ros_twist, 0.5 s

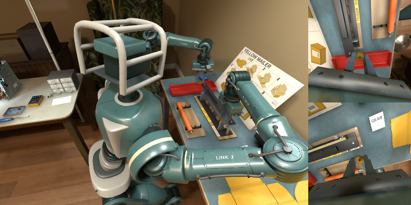R 413 -109 139, 1 0 -100, -29 -96 0, 25. L 488 192 140, 1 -1 -100, -85 53 -1, 24. Base. Camera -46 -460 679, 26 71 -66, 93 -37 -3

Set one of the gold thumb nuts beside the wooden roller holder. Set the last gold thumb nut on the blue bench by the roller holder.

right_twist: {linear: {x: -0.086, y: 0.010, z: -0.008}, angular: {x: 0.01, y: -0.02, z: -1.72}}
right_gripper: {position: 0.020}
left_twist: {linear: {x: -0.056, y: 0.019, z: -0.004}, angular: {x: 0.01, y: 0.00, z: -1.85}}
left_gripper: {position: 0.020}
cmd_vel: {linear: {x: 0.000, y: 0.000}, angular: {z: 0.000}}
